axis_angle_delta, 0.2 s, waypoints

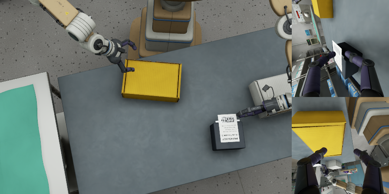R 373 -161 153, -10 55 -83, -99 3 14, 72, tips 0 -44 146, 0 44 147. L 565 294 88, 26 -84 -47, -7 47 -88, 24, tips 0 21 146, 0 -20 147. Base. Camera 807 -81 1280, -24 -2 -97, -6 100 0

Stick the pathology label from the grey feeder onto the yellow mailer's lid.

right position: 0.0 0.0 0.0; gripper: 7.1; thumb: 0.0 0.0 0.0; index: 0.0 0.0 0.0
left position: 0.6 -1.7 -1.0; rotation: 0.01 -0.67 0.74 0.6; gripper: 2.4; thumb: 0.0 0.0 0.0; index: 0.0 0.0 0.0
base: 0.0 0.0 0.0
